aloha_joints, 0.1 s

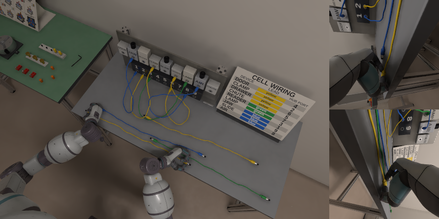R joints 41 22 -35 116 -36 -98 8, 651 -258 7, 5 -79 -61, 100 1 7, 6, tips 23 39 133, 27 77 135, 9 55 92. L joints 37 39 -26 116 -21 -89 13, 658 423 7, 4 79 -61, -100 -1 -7, 6, tips 23 -40 133, 26 -77 135, 9 -55 93. Torso joints 442. Base. Camera 365 -266 1279, 37 20 -91, 46 -89 0
[0.643, 0.682, -0.446, 2.025, -0.374, -1.548, 0.220, 0.05, 0.023, -0.040, 0.133, 0.026, -0.077, 0.135, 0.009, -0.055, 0.093, 0.712, 0.390, -0.606, 2.019, -0.633, -1.713, 0.133, 0.05, 0.023, 0.039, 0.133, 0.027, 0.077, 0.135, 0.009, 0.055, 0.092, 0.442, 0.000, 0.000, 0.000]

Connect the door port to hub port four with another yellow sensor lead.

[0.643, 0.681, -0.450, 2.017, -0.374, -1.544, 0.220, 0.06, 0.025, -0.039, 0.133, 0.027, -0.077, 0.136, 0.009, -0.055, 0.092, 0.714, 0.389, -0.606, 2.009, -0.629, -1.706, 0.136, 0.05, 0.025, 0.040, 0.133, 0.027, 0.077, 0.136, 0.009, 0.055, 0.092, 0.441, 0.000, 0.000, 0.000]
